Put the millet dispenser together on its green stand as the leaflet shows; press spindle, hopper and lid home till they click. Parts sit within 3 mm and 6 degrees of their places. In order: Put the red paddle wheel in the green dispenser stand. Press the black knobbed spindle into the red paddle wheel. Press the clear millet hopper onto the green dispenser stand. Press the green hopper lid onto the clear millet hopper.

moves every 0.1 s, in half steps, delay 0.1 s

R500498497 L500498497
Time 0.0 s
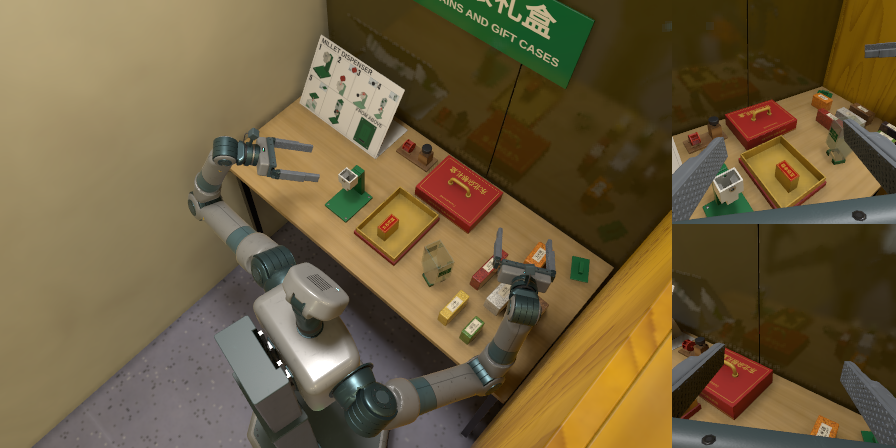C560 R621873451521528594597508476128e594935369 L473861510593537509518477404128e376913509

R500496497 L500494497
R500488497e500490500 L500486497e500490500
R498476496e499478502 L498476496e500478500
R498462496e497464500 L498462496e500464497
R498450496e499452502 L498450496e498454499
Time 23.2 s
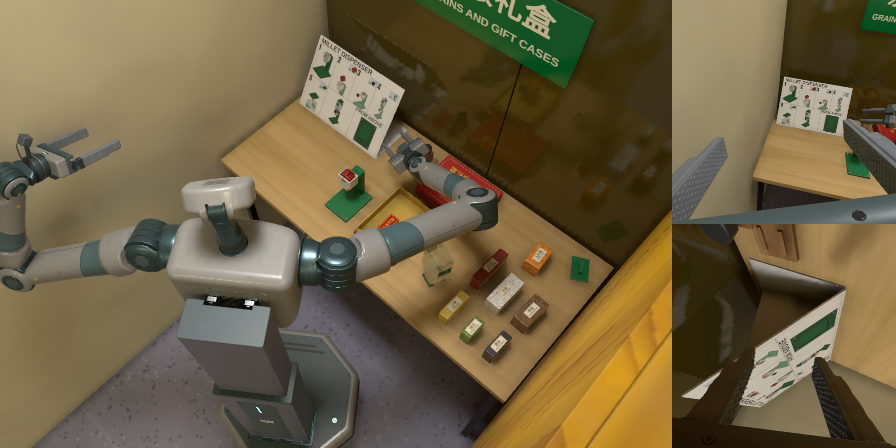C560 R537922579472547584416531455063e585843457 L333808497554537575584477451128e271861424

R556524527484570534500e470482553
R557522523485570529500e466484558
R559520517488572526500
R557518507489574522500
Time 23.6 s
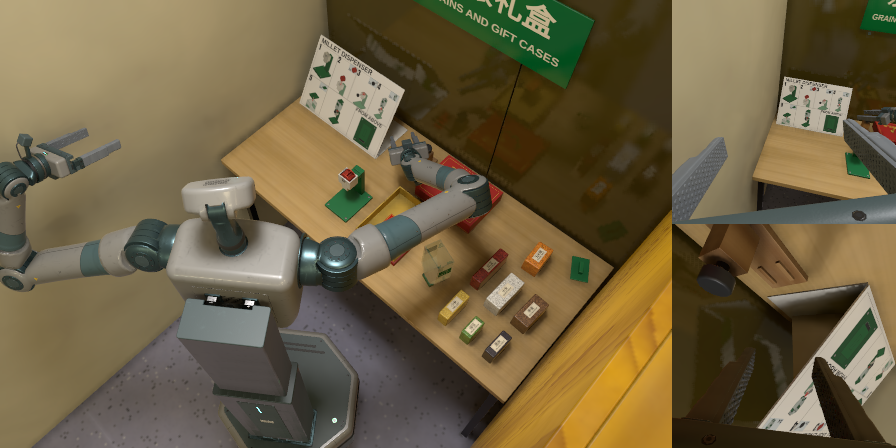C560 R546926584496551586401509491063e580840466 L333808497554537575584477451128e270861424

R557516499489576519500e460498553
R551516486488576516500e457500553
R544514477488576514500e453502555
R530512465488574508500e450504555
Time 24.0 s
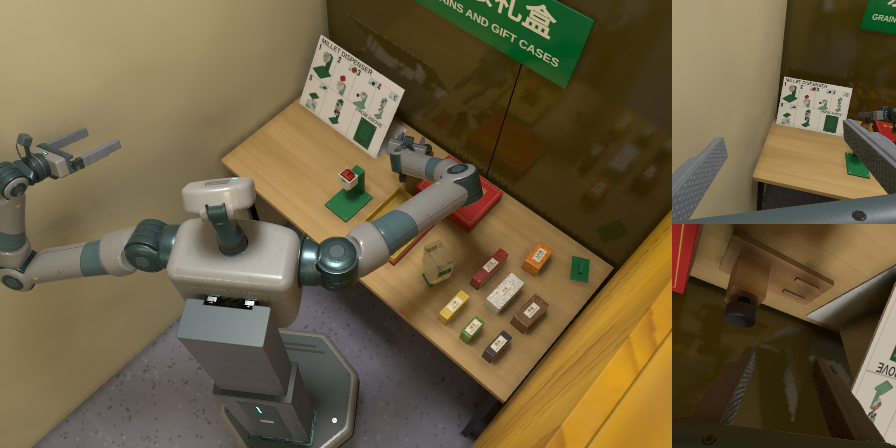C560 R556929585526558577406497534063e574840474 L333808497554537575584477451128e270860424

R520508459488568505500
R508504460487554502500
R502500464490542502500
R499500470493530499500
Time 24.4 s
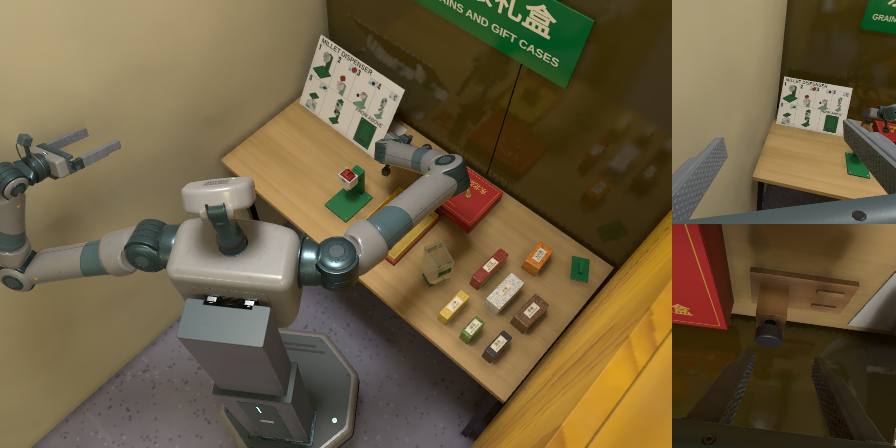C560 R560931579551565557427497569063e567841482 L333808497554537575584477451128e270861424

R497500476496522499500
R499500483496514499500
hold
hold
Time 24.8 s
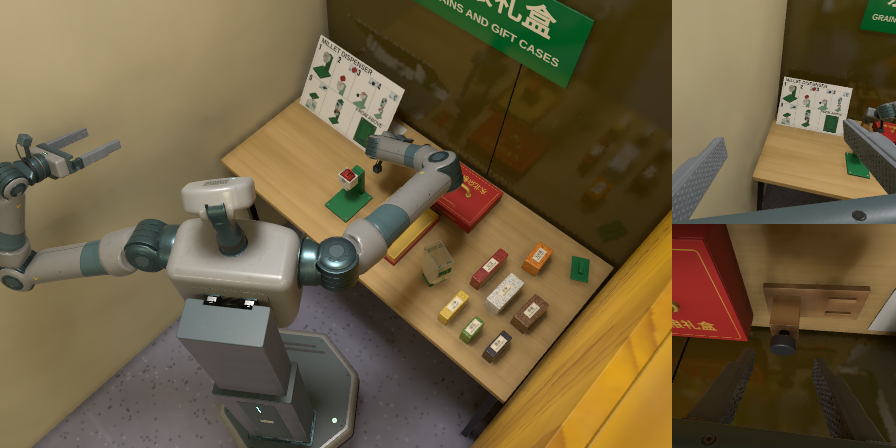C560 R559932575559567546438499579063e563842485 L333808497554537575584477451128e270861424

hold
R512510508
R524522515
R536538526e482520511
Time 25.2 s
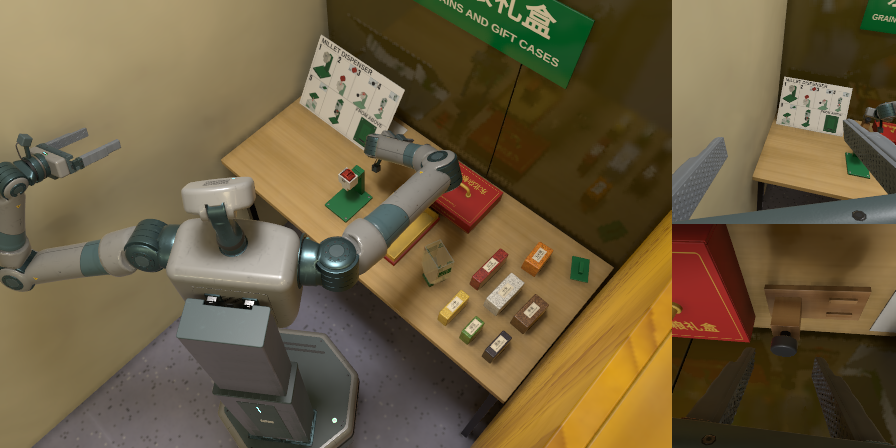C560 R560932575559567545439500579063e563842486 L333808497554537575584477451128e270861424

R543544529
R541544530
R536538526
R530530520
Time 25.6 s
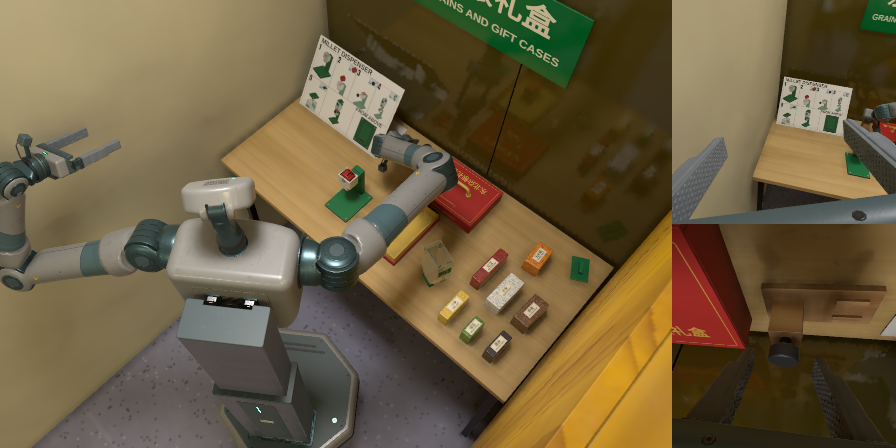C560 R566939580559567545439500580063e560846488 L333808497554537575584477451128e270861424

R524522512
R513512509
R506504502
hold
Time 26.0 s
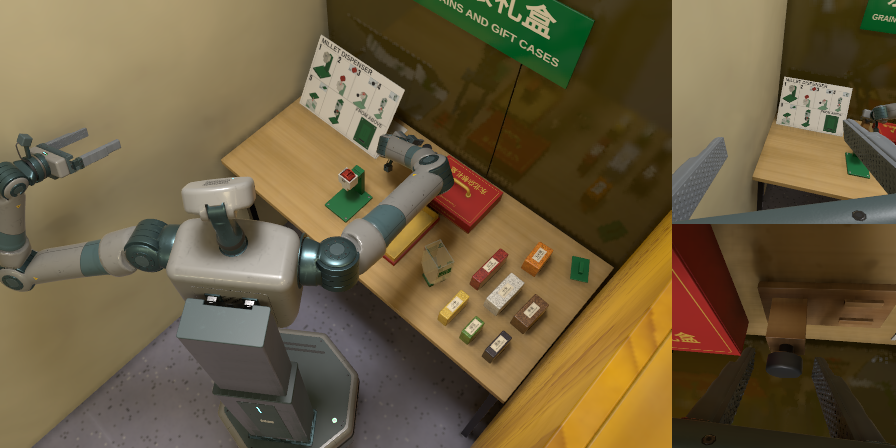C560 R570944583559567545439500580063e558850488 L333808497554537575584477451128e270861424

R500498497500498500484
hold
hold
hold
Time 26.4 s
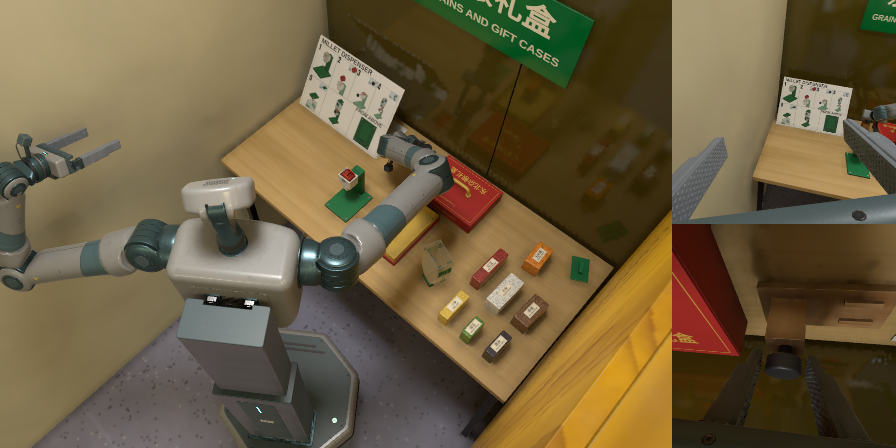C560 R570944583559567545439500579047e558850488 L333808497554537575584477451128e270861424

R503498497500500500477
hold
hold
hold
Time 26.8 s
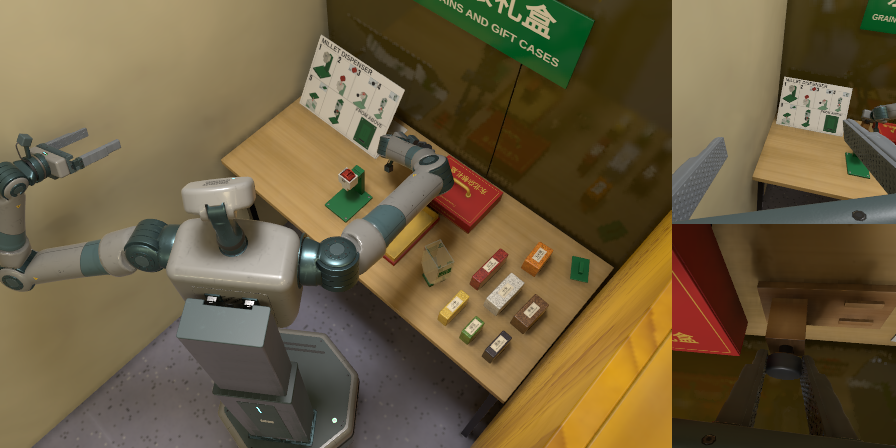C560 R570944583559567545439500579036e558850488 L333808497554537575584477451128e270861424

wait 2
R501480498
R501458498
R501434498e515458497
R500420497e518446497
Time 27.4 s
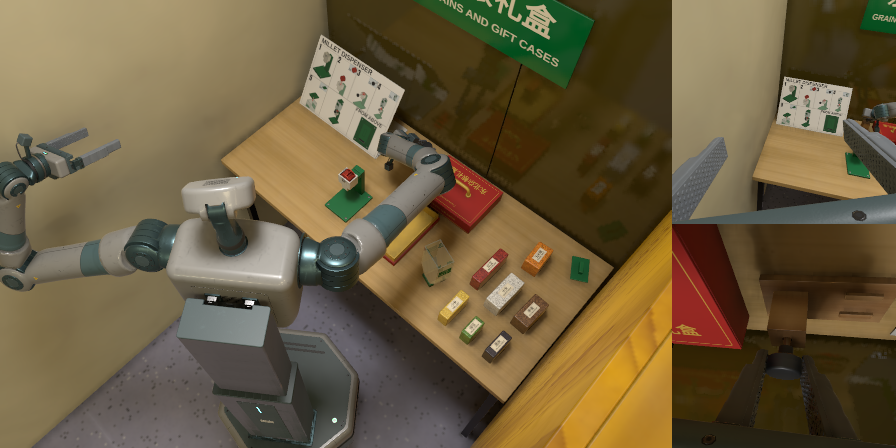C560 R570940583559567545439500579036e559848488 L333808497554537575584477451128e270861424

R498404496494492495500
R494392492485482490500
R486388488473468479500
R479392479463458473500e516412493
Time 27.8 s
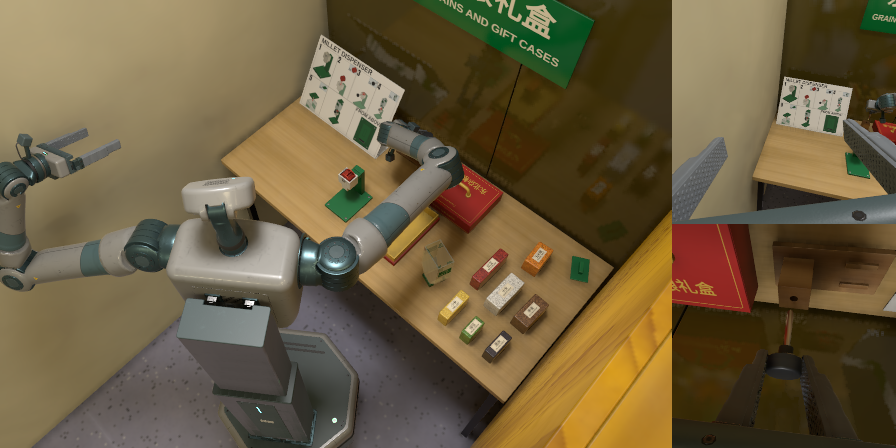C560 R570924583558567546434506575036e564838486 L333808497554537575584477451128e270861424

R459408468458450469500e507416495 Le500498500
R441424455455446467500e500424500
R428448443455446467500
R417468437456446465500e496466502
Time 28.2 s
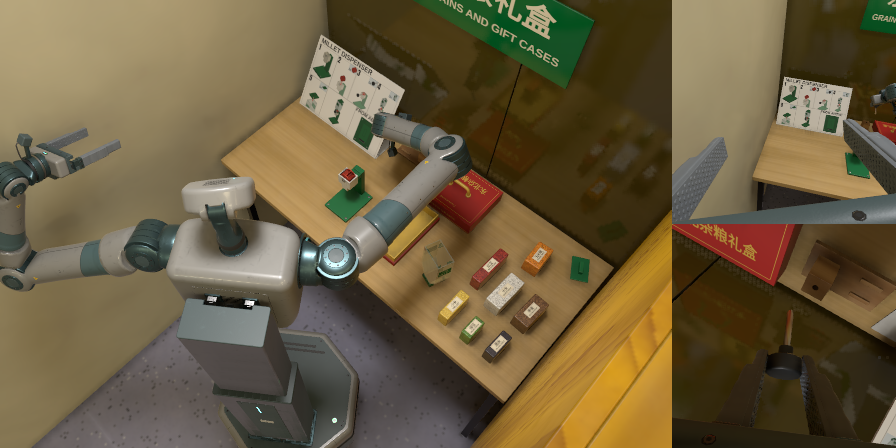C560 R562908577557568547419535547036e566823484 L333808497554537575584477451128e270860424

R414484434456446465500e492480506
R410492433456444465500
R410496433456444465500e480490517
R410500433456444465500e477492520
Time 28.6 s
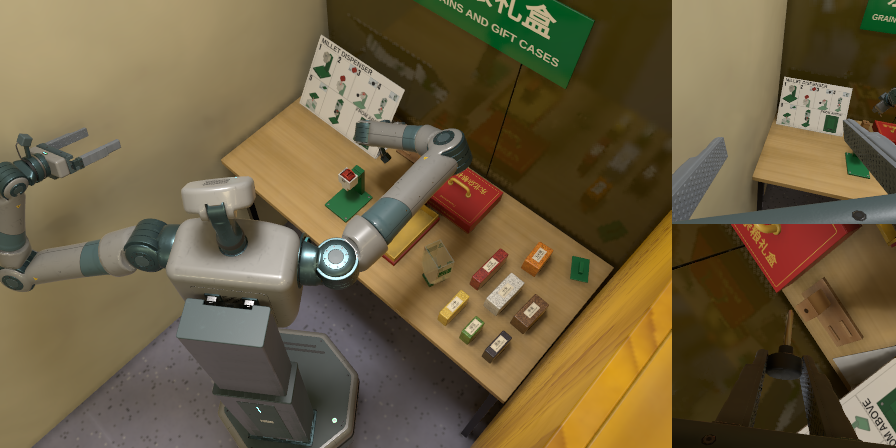C560 R547905567555569547420559507036e566818485 L333808497554537575584477451128e271860424

R411502432458444466500e471490525
R410500433458444466500e464488530
R411500432458444466500e464496530
R411500432458444466500
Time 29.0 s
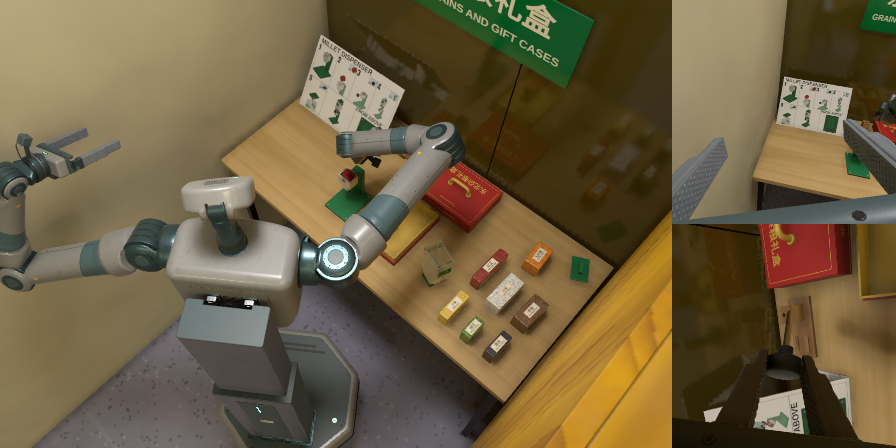C560 R531905555553570548438571466036e561815488 L333808497554537575584477451128e271860424

R413500433458444466500
R411500434459444465500
R410500433459444465500
R410500433459444465500e413470549
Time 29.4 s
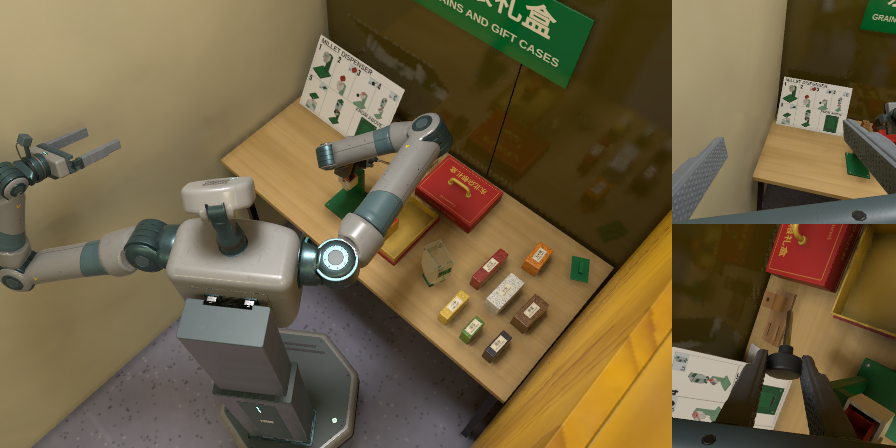C560 R515906545551571548470567432036e553813495 L333808497554537575584477451128e270861424

R413502433461444466500e407472547
R414504431461444466500e400474546
R414508431461442466500
R413514433461442466500
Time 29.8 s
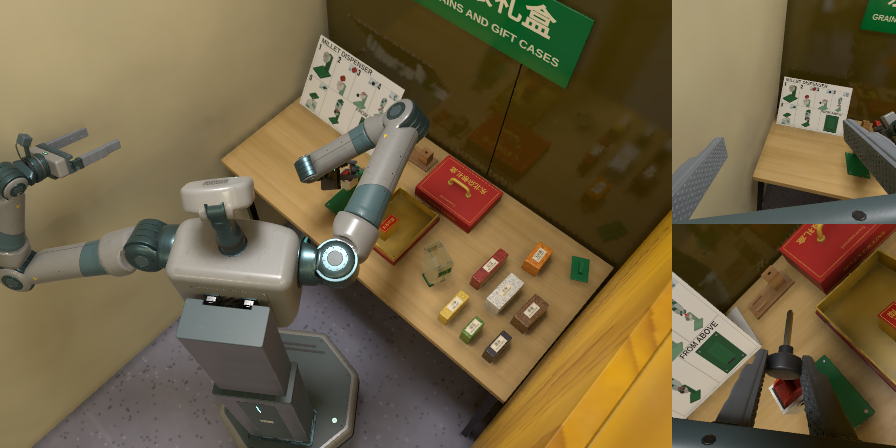C560 R500906533550572548509551415036e537809503 L333808497554537575584477451128e270860424

R414522434462442465500
R417532437462442465500
R425548440463442466500
R434562451465446467500
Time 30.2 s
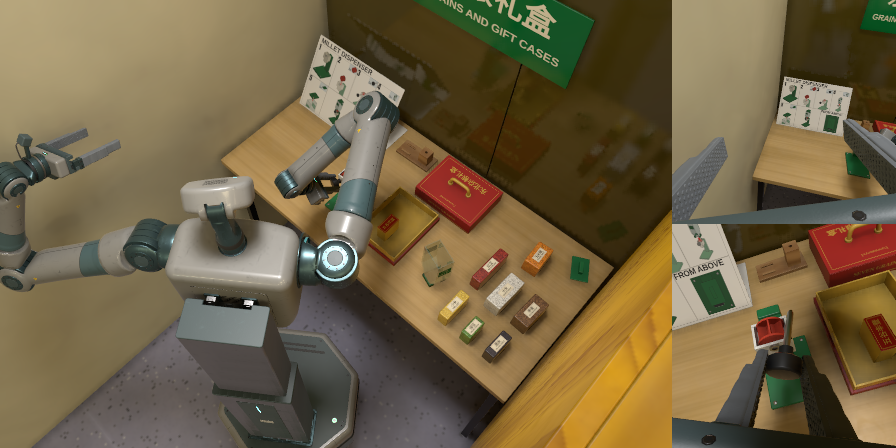C560 R484910523548573549548525416036e518808510 L333808497554537575584477451128e270860424

R455570469470456474500
R479566490479468482500
R502546507488480490500
R515526516e518522500
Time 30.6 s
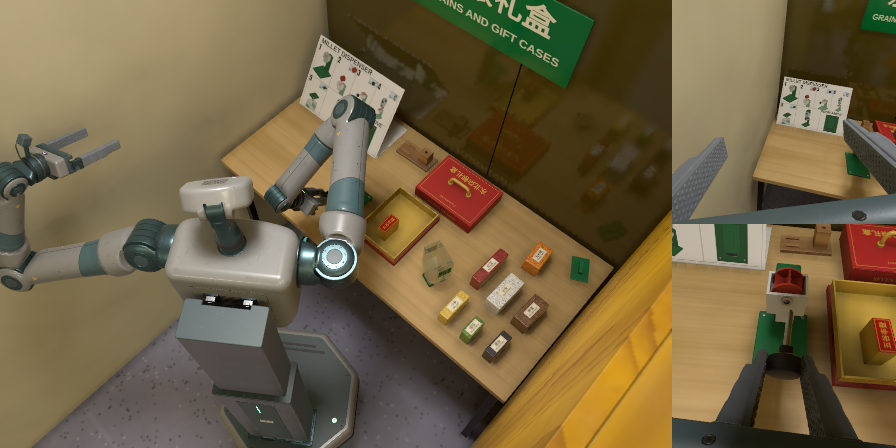C560 R477922518547574548570502428036e503815514 L333808497554537575584477451128e270860424

R515508513498496499500
hold
hold
hold
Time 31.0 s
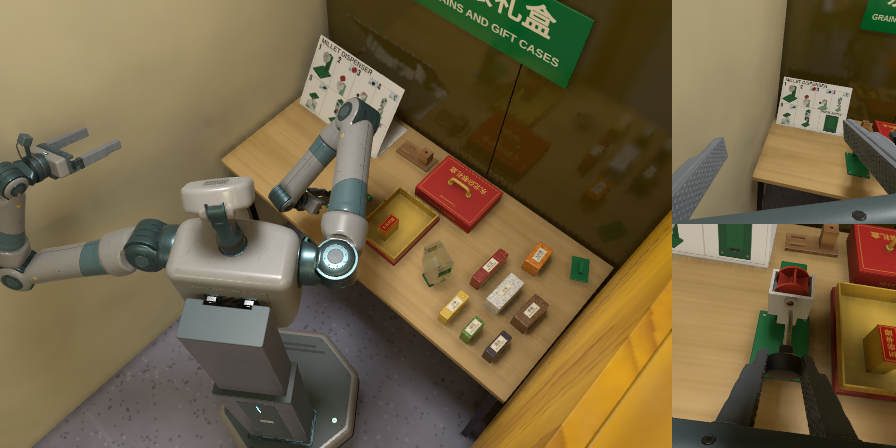C560 R479924521547574548572500431036e505818514 L333808497554537575584477451128e270860424

hold
R503498503e513502500
R506498505e524508500
R509498508499500502500e530514496
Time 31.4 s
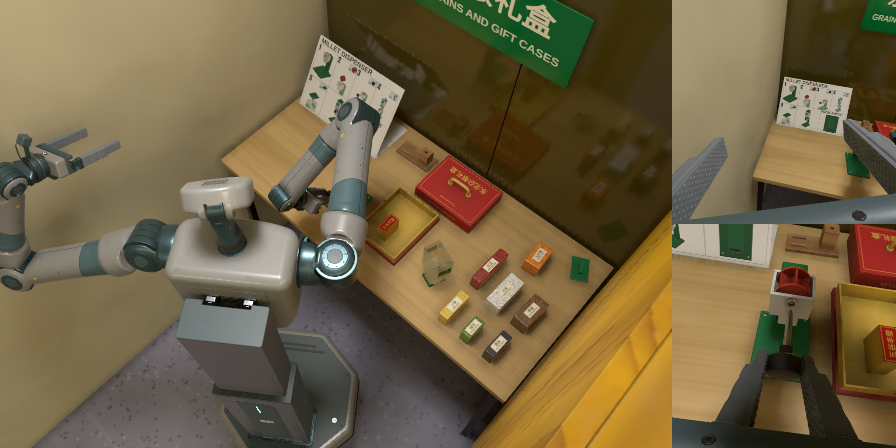C560 R479924521547574549572500431036e506818514 L333808497554537575584477451128e270860424

R510498506e528520495
R510498506e524510497
R510498506e518506497
R508498507
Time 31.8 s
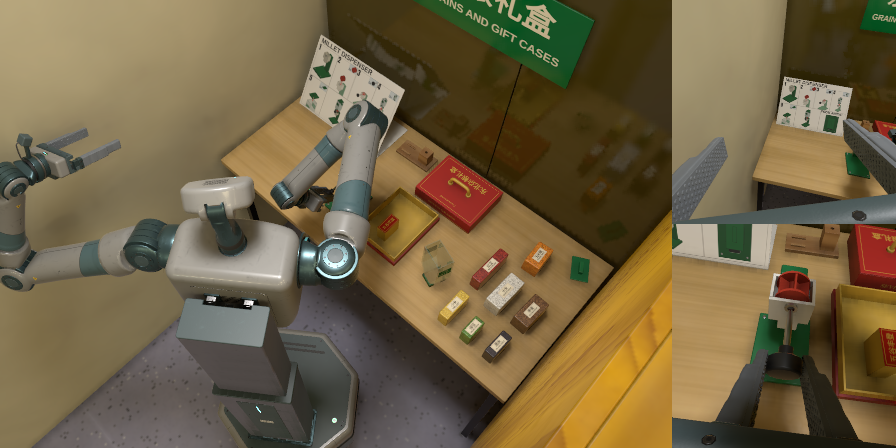C560 R480924523546575548572500431036e511820513 L333808497554537575584477451128e270860424

R508498507
R509498505
R510498506
R510498506
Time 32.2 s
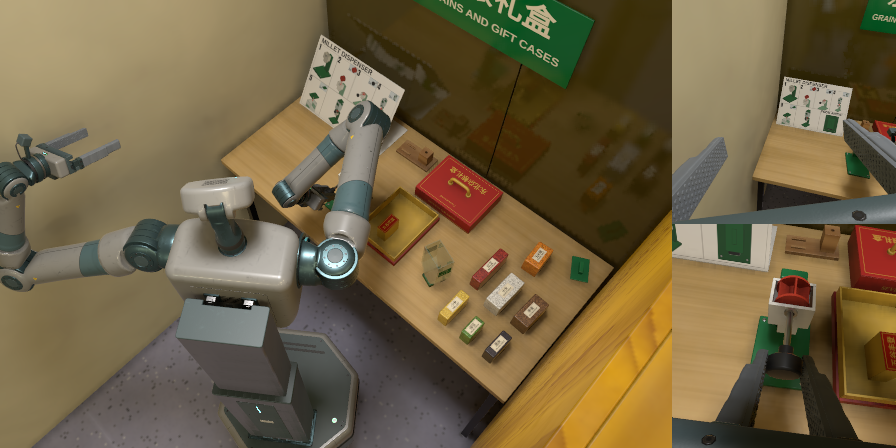C560 R482924524546575548572500431036e513820513 L333808497554537575584477451128e270860424

R510498506
R507498504
hold
hold
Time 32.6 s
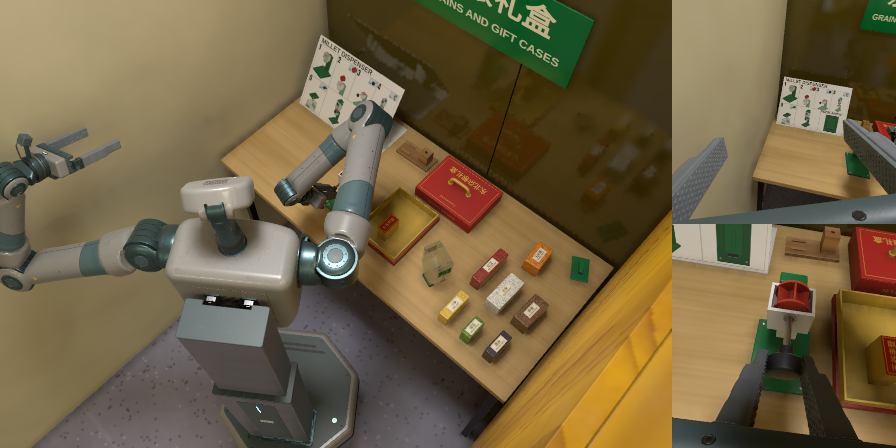C560 R483924525546575548572500431036e514820512 L333808497554537575584477451128e270860424

hold
R510498506e513502498
R518498516e526508494
R524498521e539510491
R526498522e540512490
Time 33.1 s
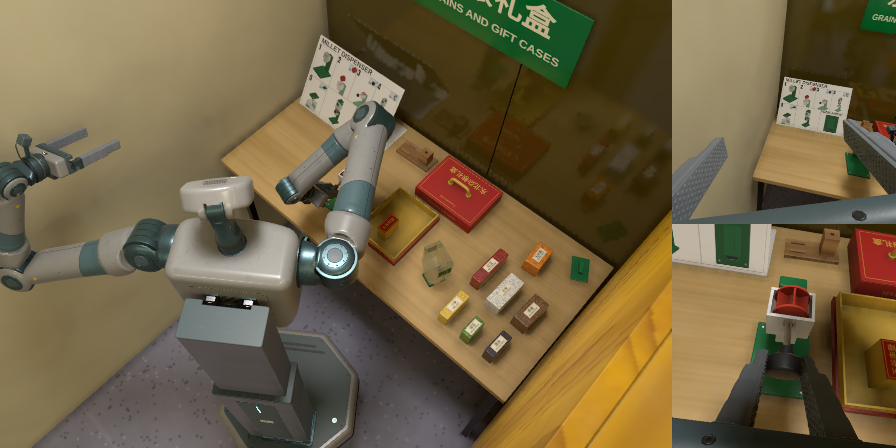C560 R484924527546575548572500431036e516820512 L333808497554537575584477451128e270860424

R524498521e532510490
R521498518e525504492
R518500516e525508492
R515498516e525510492
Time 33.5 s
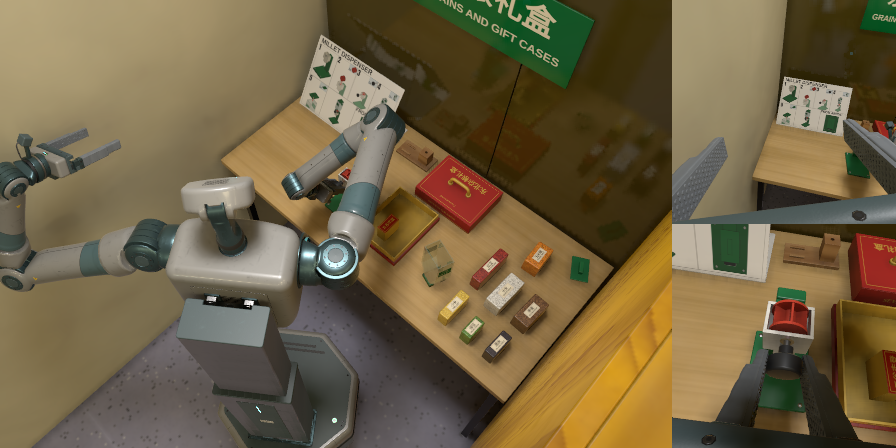C560 R488924531546575548572500431036e522821510 L333808497554537575584477451128e270860424

R515500513e529520491
R515500513e525520492 Le499500502
R518502516503500500500
R520502520
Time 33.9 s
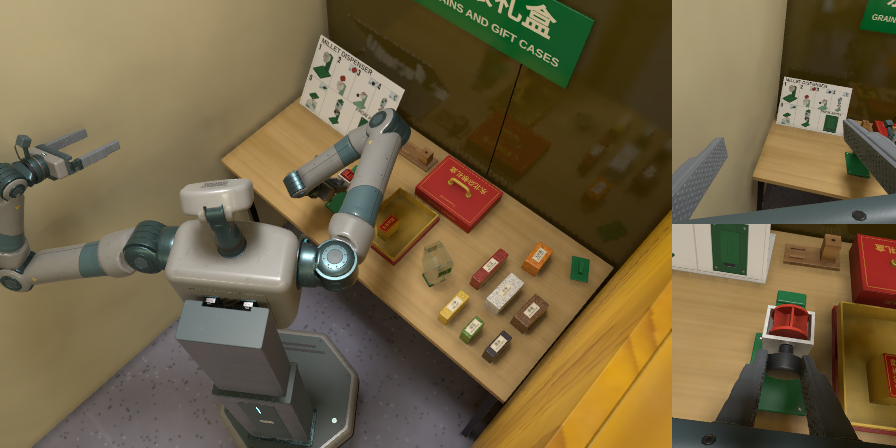C560 R489924532546575548572500431036e527824509 L333808496554537575584477451128e270860424

R520502520
hold
hold
R524504524
R528504526
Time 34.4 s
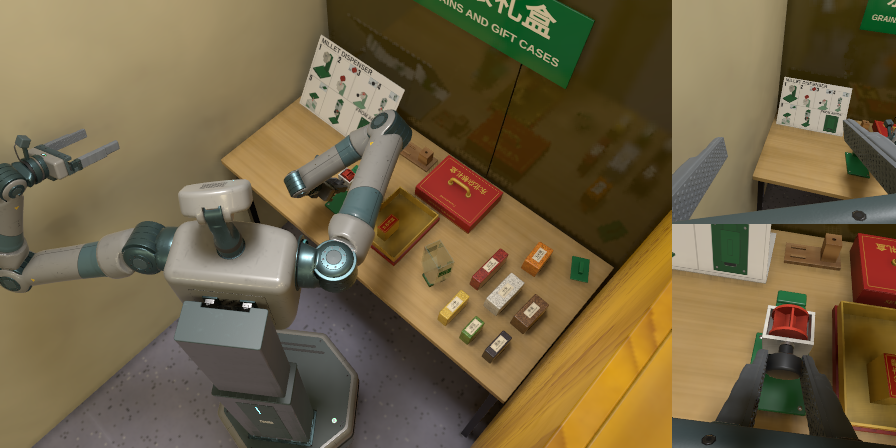C560 R489924532545575548572500431036e528824508 L332808496554537575584477451128e270860424

hold
hold
hold
hold
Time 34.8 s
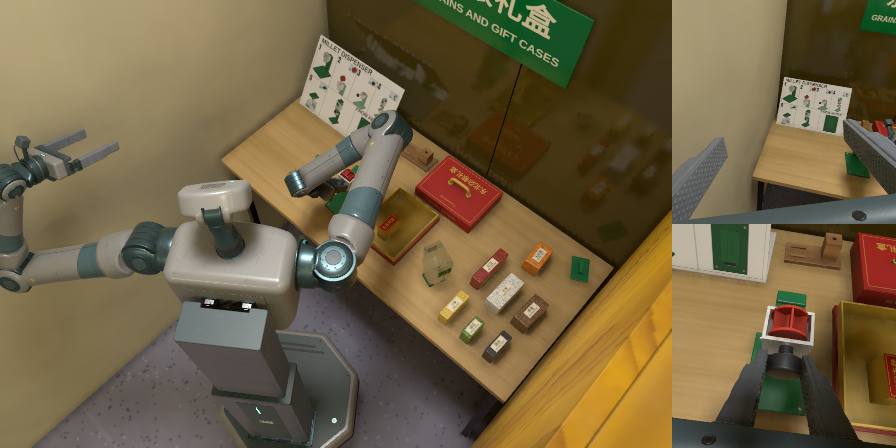C560 R489924532545576547572500431036e529824508 L332808496554536576584477450128e270860424

R517502517503500500500
R509500508
R503498500500500500500
R498498496
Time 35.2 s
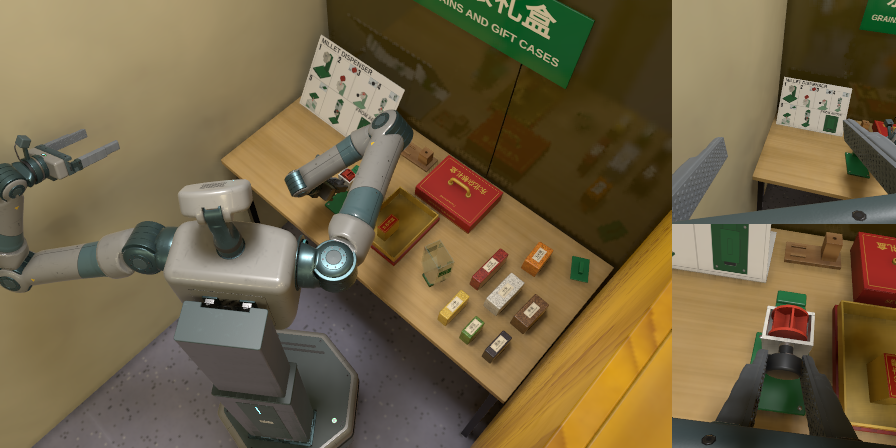C560 R489924532545576547572500431036e529824508 L333808496554537575584477450128e270860424

hold
hold
hold
R500498494500500500520
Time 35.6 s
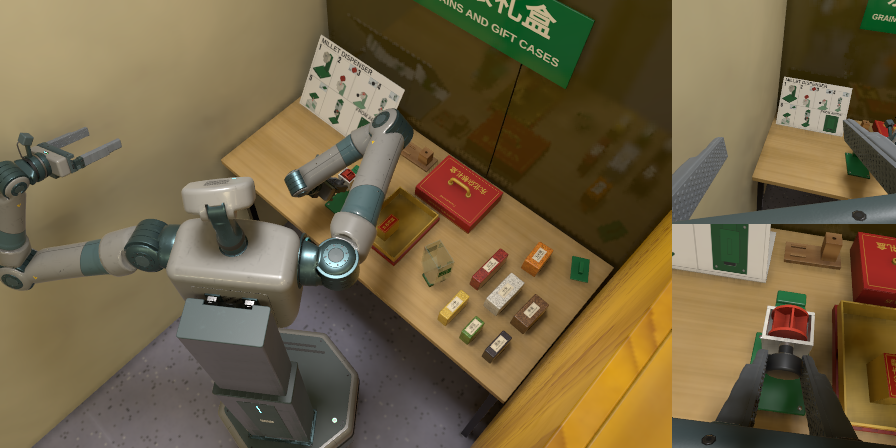C560 R489924532545576547572500431036e528824509 L333808497555537575584477450128e270860425

hold
hold
R501498498
hold
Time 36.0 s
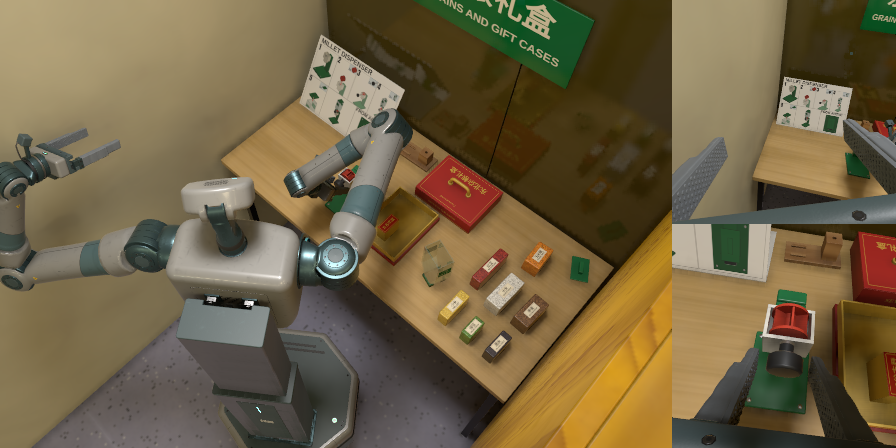C560 R489924531545576547572500431056e528824509 L333808497554537575584477451128e270860424

hold
R492484488
R484468476500500500503
R474448462500504500500
R478440452500512500505
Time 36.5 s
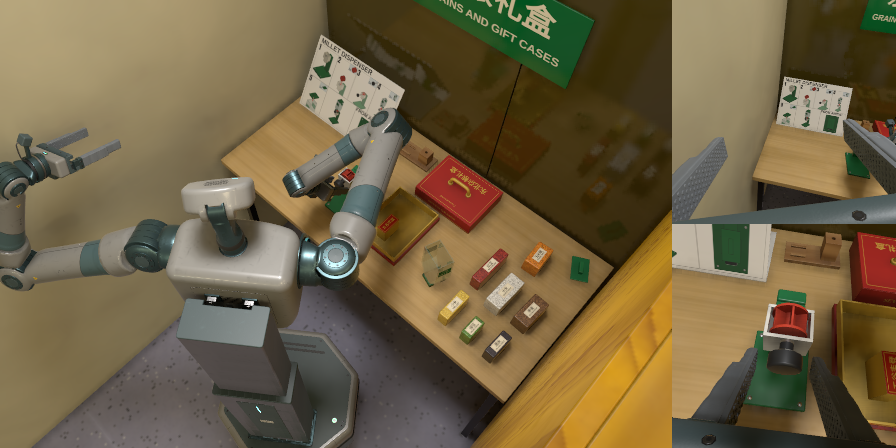C560 R487922530545576547572500431059e527823509 L333808497554537575584477451128e270860424

R511440441500530500500
R552452434500550500507
R588466431499566502500e550488482
R604480434499572502506e554476478
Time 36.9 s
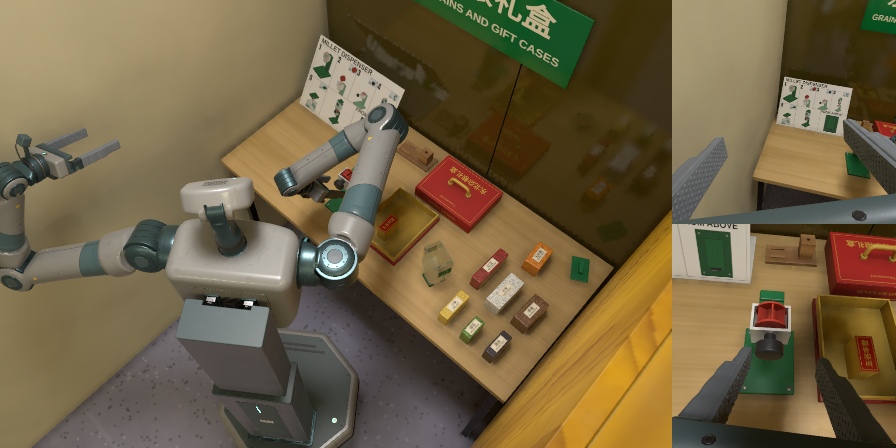C560 R487912521551576540562500421071e526820509 L333808497555537575584477451128e270860424

R610488436499574502500e564474471
R607492437500576500506e574482466
R606494435500576500500e590496456
R604496434499574502506e595502447
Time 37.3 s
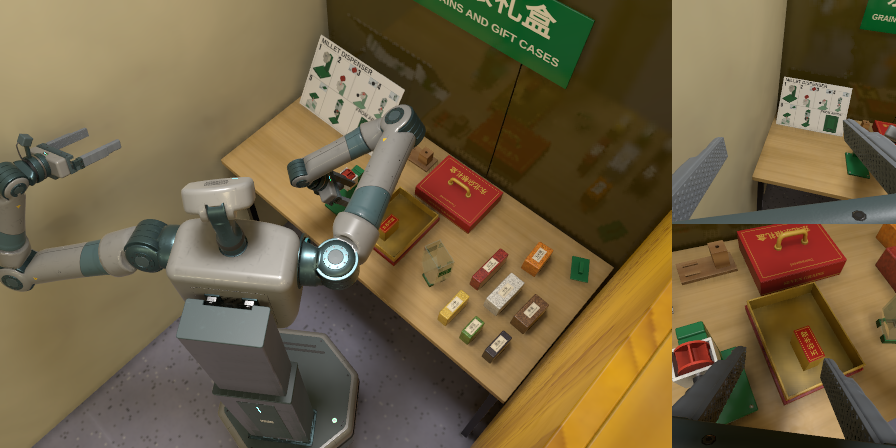C560 R505910510562577515523500403083e537816504 L333808497554537575584477451128e270860424

R604498434499574502500
R603498435500574503500
R602498437502574501500
R597500439502574501500
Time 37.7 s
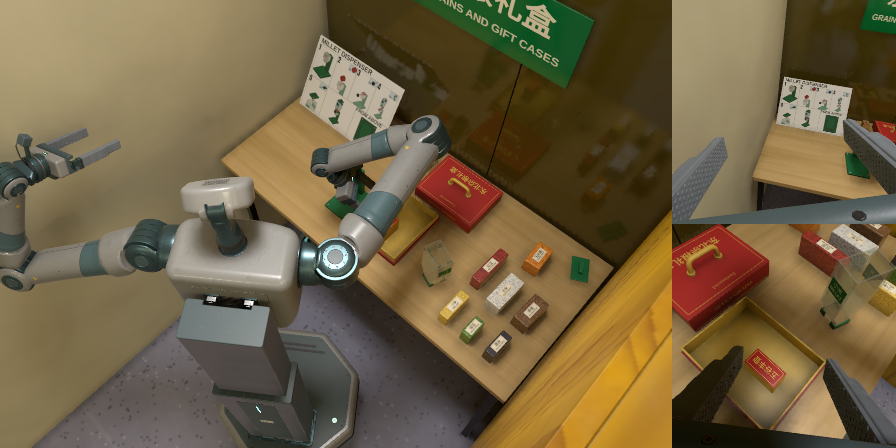C560 R523909499561578486478500402089e555816493 L333808497555537575584477450128e270860424

R596500437500574500500
R595500439500574500500
R593500440500574500500e586502397
R592500442502572501500e577502395
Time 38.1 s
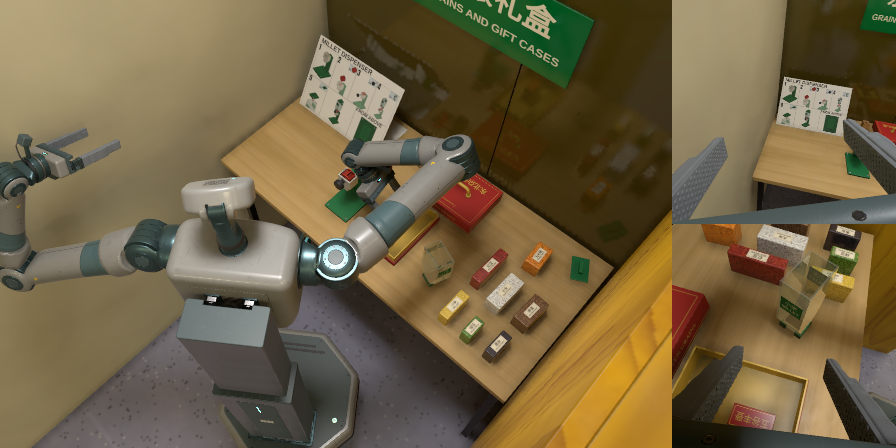C560 R539909489549578462438500421089e572818477 L333808497554537575584477450128e270861424

R585500447502562501500
R576498455502550501500
R561498466500532500500
R545498475501518498500
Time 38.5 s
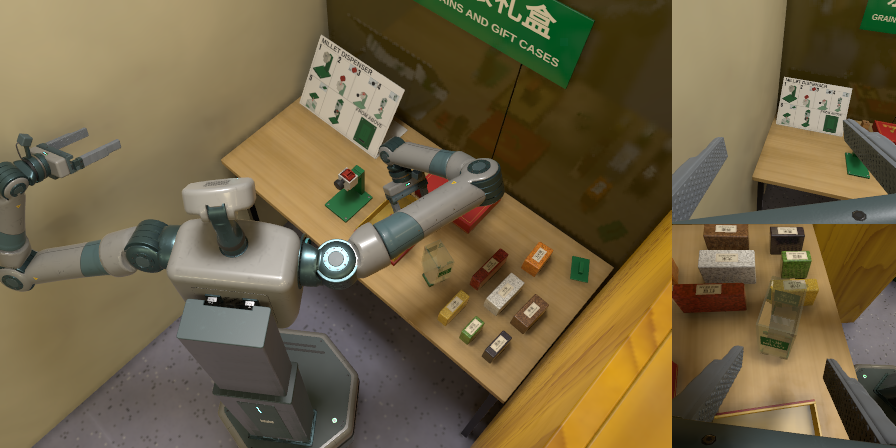C560 R554909479530579446413500451089e585818459 L333808497554537575584477450128e270860424

R526498485
hold
hold
hold
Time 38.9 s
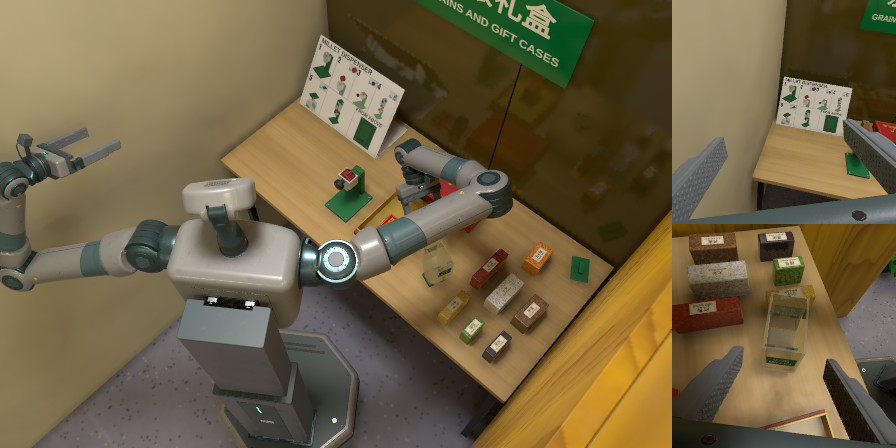C560 R560909476526579445409500458089e588819452 L333808497554537575584477451128e270861424

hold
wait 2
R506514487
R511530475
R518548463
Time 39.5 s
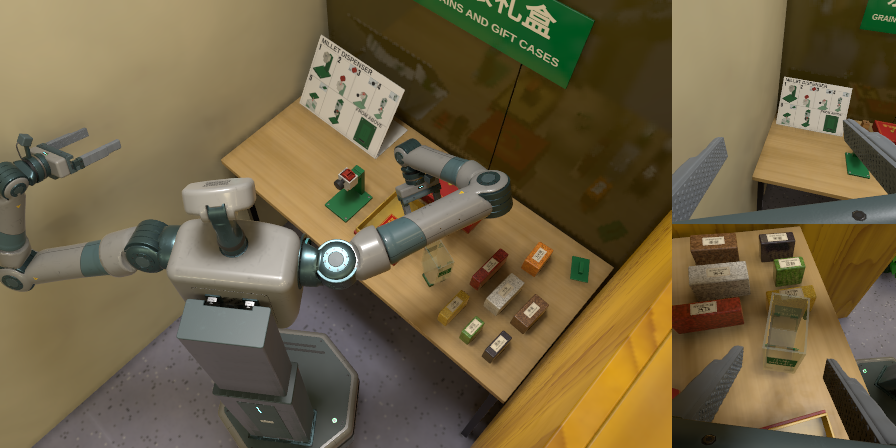C560 R560910476526579445409500458089e589819452 L333808497554537575584477451128e270860424

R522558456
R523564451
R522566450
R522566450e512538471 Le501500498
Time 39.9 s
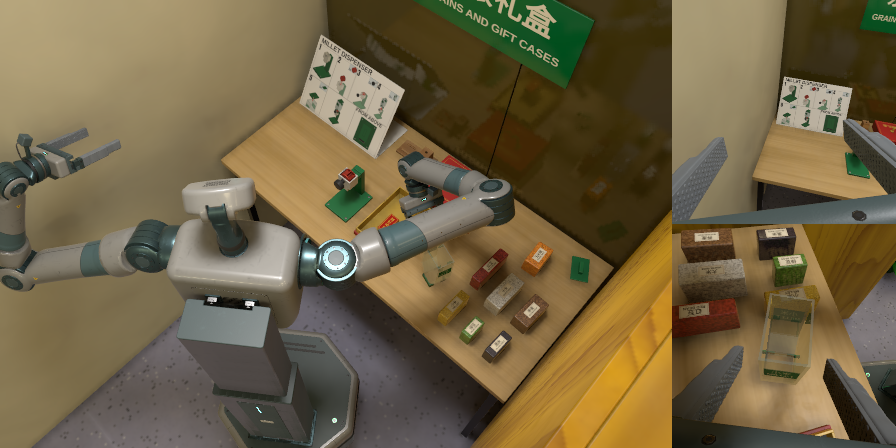C560 R563919469526579444409500458089e591824448 L333808497554537575584477451128e270860424

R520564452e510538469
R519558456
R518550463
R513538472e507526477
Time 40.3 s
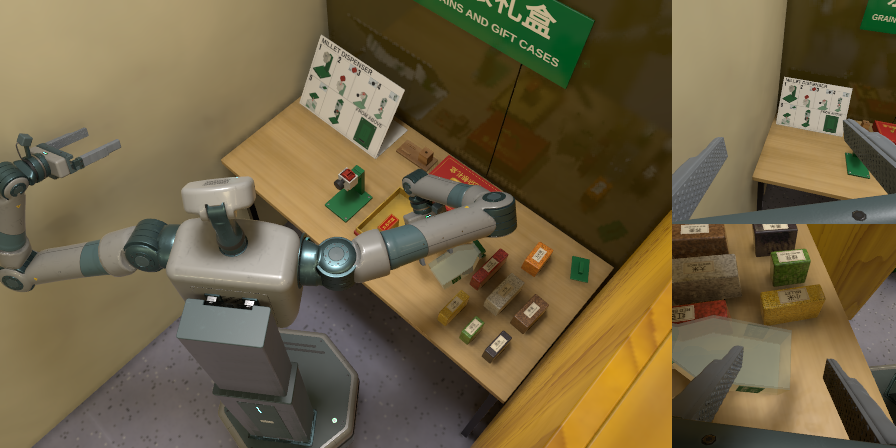C560 R567930461526579444409500458089e592830443 L333808497554537575584477451128e271860424

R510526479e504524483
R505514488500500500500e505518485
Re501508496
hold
